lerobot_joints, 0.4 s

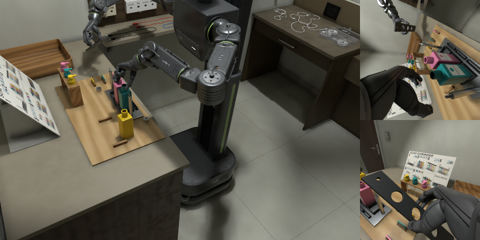R joints 67 89 -75 109 119 -42 6, 464 -320 990, -10 57 -82, 98 18 0, 37, tips 14 12 105, 21 61 105, 6 61 105, -9 36 47, -18 35 43. L joints 81 48 -86 130 44 -60 7, 481 66 989, 56 17 -81, -28 96 0, 55, tips 12 -6 104, 20 -74 105, 5 -73 105, -8 -33 54, -19 -34 48. Torso joints 710. Base. Camera 818 1045 1698, -41 -63 -66, -86 51 4
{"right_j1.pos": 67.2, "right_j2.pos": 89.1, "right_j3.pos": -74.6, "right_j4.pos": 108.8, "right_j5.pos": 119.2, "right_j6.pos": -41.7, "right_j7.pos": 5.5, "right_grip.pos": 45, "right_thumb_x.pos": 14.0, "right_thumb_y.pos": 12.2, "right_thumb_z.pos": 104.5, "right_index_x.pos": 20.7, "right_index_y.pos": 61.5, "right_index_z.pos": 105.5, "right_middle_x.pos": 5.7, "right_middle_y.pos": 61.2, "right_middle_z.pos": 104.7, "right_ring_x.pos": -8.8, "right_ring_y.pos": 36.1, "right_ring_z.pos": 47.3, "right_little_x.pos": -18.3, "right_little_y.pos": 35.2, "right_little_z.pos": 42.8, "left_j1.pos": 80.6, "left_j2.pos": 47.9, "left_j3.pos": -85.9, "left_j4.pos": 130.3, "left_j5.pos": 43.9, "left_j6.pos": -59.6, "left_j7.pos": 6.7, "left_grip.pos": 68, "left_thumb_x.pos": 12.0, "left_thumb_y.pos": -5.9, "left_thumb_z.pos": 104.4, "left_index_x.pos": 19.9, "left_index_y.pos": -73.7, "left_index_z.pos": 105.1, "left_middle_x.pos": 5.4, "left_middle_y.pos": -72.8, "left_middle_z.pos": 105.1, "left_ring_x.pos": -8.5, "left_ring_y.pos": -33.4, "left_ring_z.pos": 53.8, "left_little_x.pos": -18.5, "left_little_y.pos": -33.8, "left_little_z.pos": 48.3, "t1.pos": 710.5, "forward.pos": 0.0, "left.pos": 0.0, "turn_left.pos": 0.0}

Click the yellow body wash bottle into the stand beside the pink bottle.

{"right_j1.pos": 67.2, "right_j2.pos": 89.1, "right_j3.pos": -74.6, "right_j4.pos": 108.7, "right_j5.pos": 119.2, "right_j6.pos": -41.8, "right_j7.pos": 5.5, "right_grip.pos": 27, "right_thumb_x.pos": 15.2, "right_thumb_y.pos": 36.3, "right_thumb_z.pos": 99.4, "right_index_x.pos": 19.5, "right_index_y.pos": 50.7, "right_index_z.pos": 103.3, "right_middle_x.pos": 4.7, "right_middle_y.pos": 50.1, "right_middle_z.pos": 101.3, "right_ring_x.pos": -9.0, "right_ring_y.pos": 36.4, "right_ring_z.pos": 47.2, "right_little_x.pos": -18.0, "right_little_y.pos": 35.2, "right_little_z.pos": 42.8, "left_j1.pos": 79.9, "left_j2.pos": 63.3, "left_j3.pos": -86.7, "left_j4.pos": 127.3, "left_j5.pos": 52.6, "left_j6.pos": -47.3, "left_j7.pos": -8.2, "left_grip.pos": 67, "left_thumb_x.pos": 12.1, "left_thumb_y.pos": -5.9, "left_thumb_z.pos": 104.5, "left_index_x.pos": 20.3, "left_index_y.pos": -72.4, "left_index_z.pos": 105.6, "left_middle_x.pos": 5.3, "left_middle_y.pos": -73.2, "left_middle_z.pos": 104.6, "left_ring_x.pos": -8.7, "left_ring_y.pos": -33.5, "left_ring_z.pos": 54.4, "left_little_x.pos": -17.5, "left_little_y.pos": -32.5, "left_little_z.pos": 49.8, "t1.pos": 710.5, "forward.pos": -0.1, "left.pos": 0.1, "turn_left.pos": 0.0}
